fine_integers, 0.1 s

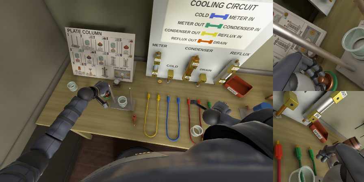R 245 -517 73, -7 -30 -95, 45 -86 24, 69, tips 15 5 124, 24 89 125, 6 89 125, -10 40 66, -21 39 60. L 551 67 47, 20 8 -98, -66 75 -7, 5, tips 15 -35 123, 24 -60 125, 6 -49 123, -9 -40 60, -21 -39 54. Base. Head -15 60. Camera 115 -18 753, 49 -13 -86, -27 -96 0
24481,-51714,7339,27773,6445,-2039,6937,1513,483,12436,2350,8897,12532,604,8943,12531,-978,4000,6600,-2150,3900,5989,55089,6731,4661,-10348,27287,87,453,1485,-3499,12301,2430,-6037,12529,571,-4866,12261,-935,-3964,5977,-2082,-3928,5426,0,0,0,-2683,10401

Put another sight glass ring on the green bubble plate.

24456,-51722,7337,27773,6446,-2035,6947,1526,459,12434,2391,8837,12532,606,8960,12533,-960,4010,6647,-2095,3905,6025,55046,6755,4867,-10351,27279,82,52,1638,-4614,11957,2200,-4905,12159,541,-4693,12141,-944,-3974,5840,-2077,-3977,5225,1,0,0,-2699,10380
